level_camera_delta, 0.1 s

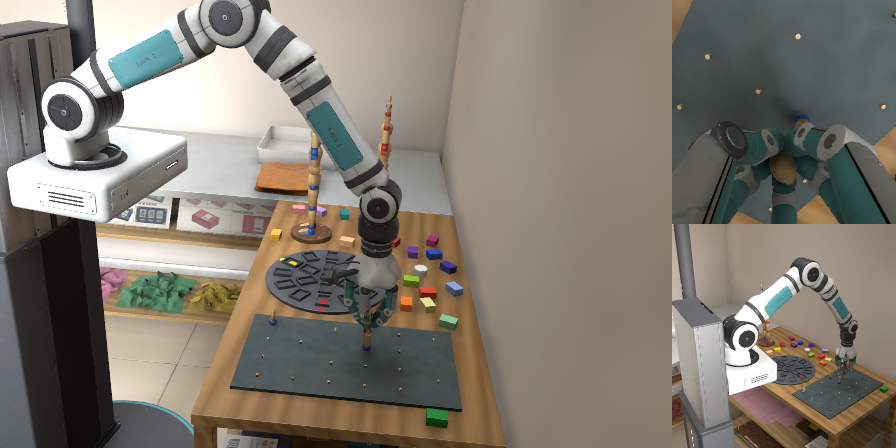R 111 692 1077, 0 100 -1, 37 1 93, 7, tips 0 -13 146, 11 -3 146, 7 10 147, -6 9 145, -10 -3 145. Base. Camera 790, 3 41 91, 100 -6 0

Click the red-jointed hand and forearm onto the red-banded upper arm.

R504499548500500500493t500512492i484505490m489485488r510487490l515505490 B500500500
